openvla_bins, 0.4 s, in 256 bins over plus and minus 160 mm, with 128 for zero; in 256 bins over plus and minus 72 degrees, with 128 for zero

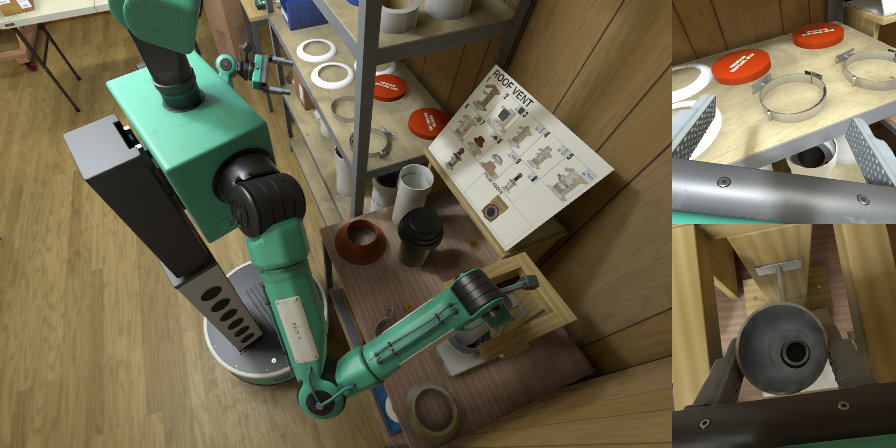R 378 193 810, 54 30 79, 35 77 -53, 63. L -168 -518 1210, 97 9 21, -3 96 -28, 110. Base. Camera 1813, -1 -55 -83

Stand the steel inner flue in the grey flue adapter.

128 138 143 128 128 128 122 128 128 128 128 128 128 255 128 128 128
